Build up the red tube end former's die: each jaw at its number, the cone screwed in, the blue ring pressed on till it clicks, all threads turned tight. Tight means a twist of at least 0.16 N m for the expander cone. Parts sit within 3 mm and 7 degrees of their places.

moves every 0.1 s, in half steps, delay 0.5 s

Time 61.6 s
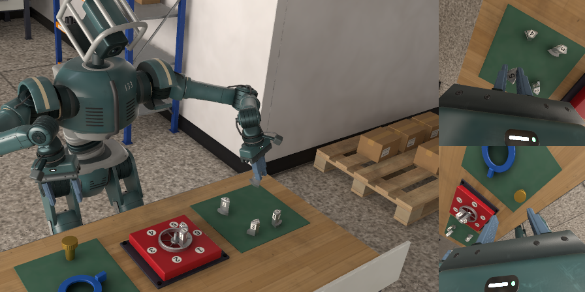C528 R418714548522598503403522497061e340694559 L558731629529596497439516423019e542696704

L461500467506536511500
L461498467504536513500
L459498467504536513500e497490469
L458498469502536511500e498480473
L458498469502536511500e497484471
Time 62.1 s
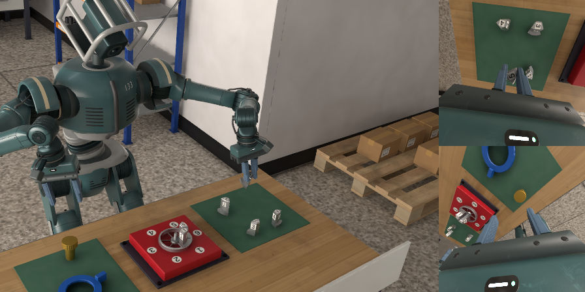C528 R418714548522598503403522497061e340694559 L548729621517598496415513450019e542696696

L460498469500536512500
L461498467500538512500
L461498467498538512500
L461496467498536512500
L460496469496536512500
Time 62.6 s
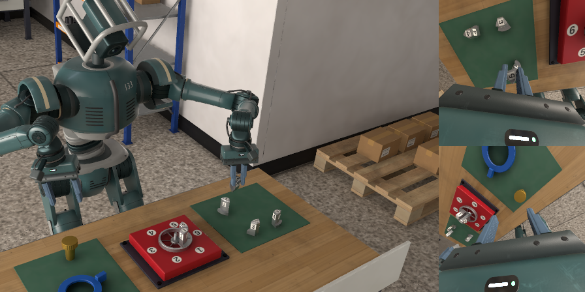C528 R418714548522598503403522497061e340693559 L537729612505600496402504482019e541694687

L458498469496536512500
L458498469496536512500
L461496467494536511500
L461496467492536511500
L460498469492536511500
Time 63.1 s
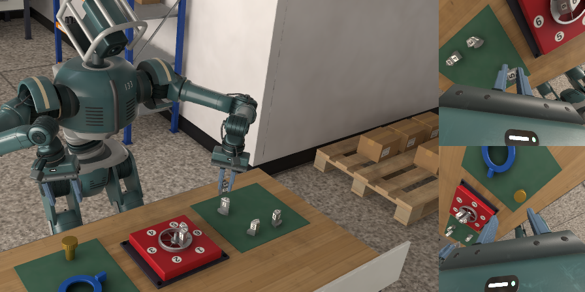C528 R418714548522598503402522497061e340693559 L526729603492600495402493517019e539694678

L460498469492536513500
L462498470490536513500
L462498470490536511500
L462500470488534510500
L462500470488534512500
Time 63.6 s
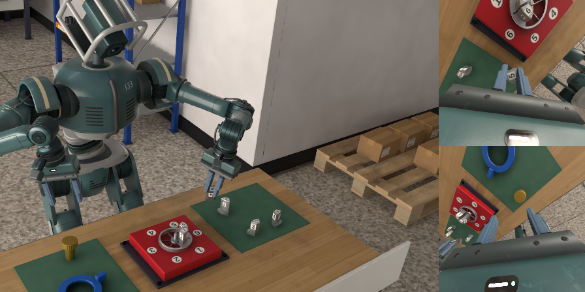C528 R418714548522598503403522497061e340693559 L516728594480598494415485550019e536695669

L464500472488534512500
L464498472486534510500
L466500472484534510500
L466500472484534512500
L464500472484532512500
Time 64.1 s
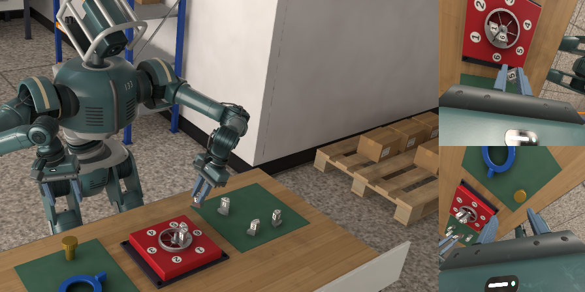C528 R418714548522598503403522497061e340693559 L505729585467594494438484577019e532697661

L466500472484532512500
L471500477484528510500
L479500482487520506500
L487500492493510503500
hold
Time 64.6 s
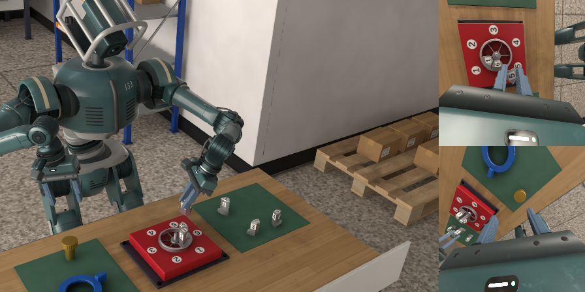C528 R418714548522598503403522497061e340693559 L496729577456589493467491594019e527699653

hold
L502498500500500500500
hold
L500500500
L498504500
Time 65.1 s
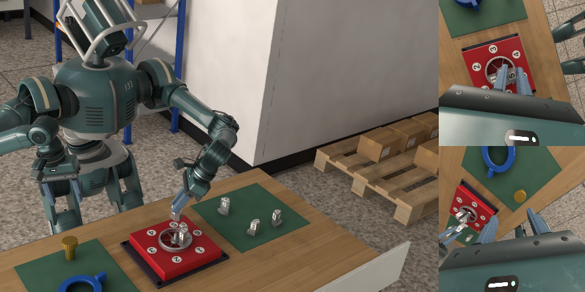C528 R418714548522598503403522497061e340693559 L490729572449586493486500599019e523701648

L498510500
L498520500500502502500
L500532500
L500542500500500500500
L500544498
L500536500
L500526500
